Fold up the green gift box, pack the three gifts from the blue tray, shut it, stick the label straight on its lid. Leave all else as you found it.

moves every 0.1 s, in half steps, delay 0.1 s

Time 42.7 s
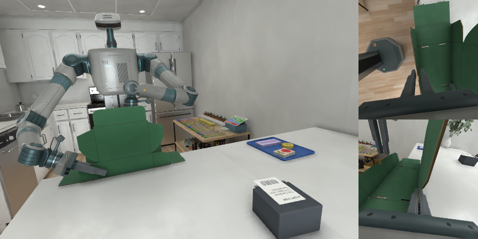C512 R415594428584547528531500405002e309546477 L432577478490599491531494405016e510528526

hold
hold
hold
L530504543497500520484
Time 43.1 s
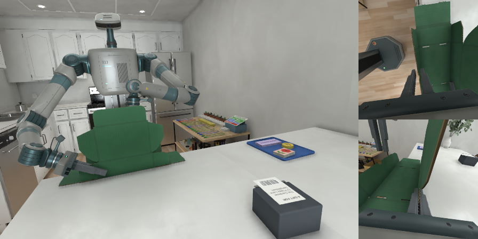C512 R415594428584547528531500405002e309546477 L433576479489599490531494405016e511528528

L557510581494500540500
L582524611492502554500
L588536614488502559500
L574560582489502551500
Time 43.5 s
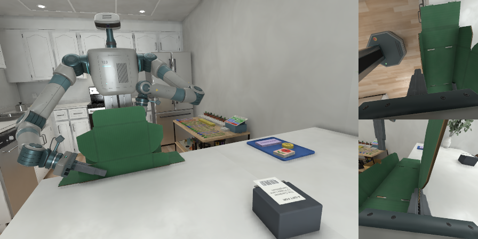C512 R415595427584547528531500405002e309546477 L439577487474596489532498405000e523530544

L557586544489500541500
L542604513490500530500
L536608495491498525500
R498500499 L542576482493498517500
